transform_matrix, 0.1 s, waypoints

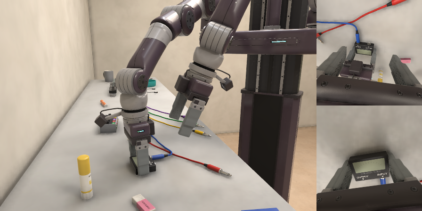R 589 -166 14, -3 3 -100, -57 -82 -1, 75. L 528 -75 129, 19 -33 -93, 69 71 -11, 94. Camera 1051 243 332, -78 -57 -25, -59 81 -2
right matrix: 0.821 -0.570 -0.029 0.589 -0.569 -0.822 0.027 -0.166 -0.039 -0.005 -0.999 0.014; gripper: 0.075
left matrix: -0.695 0.694 0.191 0.528 0.621 0.712 -0.327 -0.075 -0.363 -0.108 -0.926 0.129; gripper: 0.094

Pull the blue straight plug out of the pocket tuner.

right matrix: 0.818 -0.575 -0.028 0.589 -0.574 -0.818 0.025 -0.167 -0.037 -0.005 -0.999 0.026; gripper: 0.065
left matrix: -0.700 0.687 0.195 0.526 0.616 0.719 -0.323 -0.082 -0.363 -0.106 -0.926 0.128
